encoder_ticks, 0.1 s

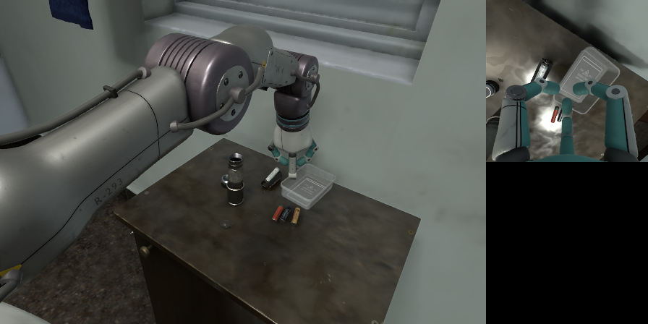R joints 15 71 40 54 93, 611 -144 657, 24 -6 -97, -31 -95 -1, 20, tips 0 -18 112, 14 8 111, -15 8 111. Torso joints 416. Camera 58 -216 1060, 77 26 -58, 33 -94 2
2215,2860,2506,2661,3110,20,0,-18,112,14,8,111,-15,8,111,416

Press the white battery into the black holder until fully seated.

2184,2877,2487,2663,3143,12,0,-15,112,9,5,111,-11,6,111,416
